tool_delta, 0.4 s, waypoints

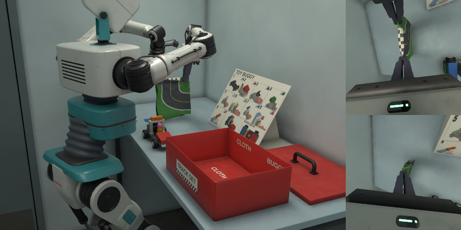R 59 380 1785, -16 93 34, 34 37 -86, 4. L -64 379 1737, 3 91 41, 34 37 -86, 5. Base. Camera 1375, 0 30 95, 100 1 0

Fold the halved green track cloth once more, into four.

R501570516492500501496 L498569515492500499501 B500500500
